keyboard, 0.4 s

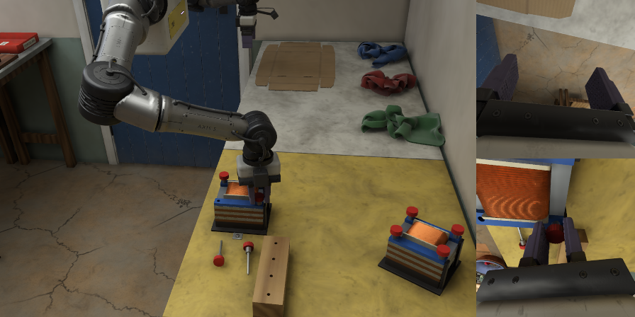R 20 686 910, 0 100 0, 99 0 11, 23. L 16 614 1815, 0 100 0, -13 0 -99, 94. Base. Camera 793, -2 54 84, 100 4 0

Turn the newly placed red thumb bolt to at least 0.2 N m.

R> e33 x23
